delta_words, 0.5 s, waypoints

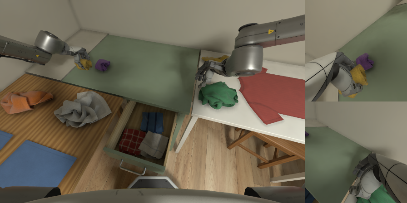R 220 440 442, -26 97 2, 8 0 100, 34, tips 14 25 134, 25 76 135, 7 76 135, -11 76 132. L -410 511 658, 1 100 2, -30 2 -96, 26, tips 15 -28 134, 24 -68 136, 6 -72 135, -11 -65 131. Base. Head 0 53. Camera 1379, 0 80 59, 100 0 0

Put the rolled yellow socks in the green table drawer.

R right 0 tipaway 0 open 1t500500500i500501500m500500501r500499500 L right 41 up 20 near 13 tipaway 1 ccw 1 close 2t500498500i500501499m500500500r500500500 B500500500 E500500
